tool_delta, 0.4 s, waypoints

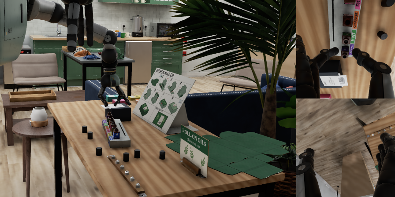R -163 67 855, 0 100 0, -5 0 100, 126, tips 0 -75 145, 23 74 147, 0 74 147, -23 74 147. L -166 425 1720, 4 100 2, -98 4 -22, 25, tips 0 22 144, 23 -87 141, 0 -21 146, -23 -84 143. Base. Camera 566, 1 22 97, 100 -3 0

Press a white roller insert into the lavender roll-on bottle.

R500500500500500500500t500500500i500500500m500500500r500500500 L586506482499503565504t500502501i500487490m500499501r500483489 B500500500
